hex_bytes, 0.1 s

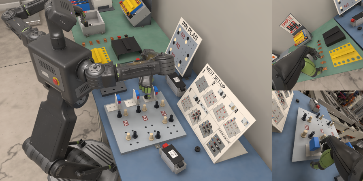R 74 1144 1189, 7 100 -1, -19 0 -98, 41, tips 15 7 124, 17 84 126, 7 43 74, -10 40 66, -21 39 60. L -384 953 1667, 1 100 -1, -86 0 -50, 34, tips 15 -23 124, 24 -72 125, 6 -71 125, -10 -40 66, -21 -39 59. Base. Camera 1174, 0 69 73, 100 0 0

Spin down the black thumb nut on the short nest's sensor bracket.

79F7B97F88008008008D3800800800800800800800800800800800800800800800800800800800800800A4F800800800800800800800800800800800800800800800800800800
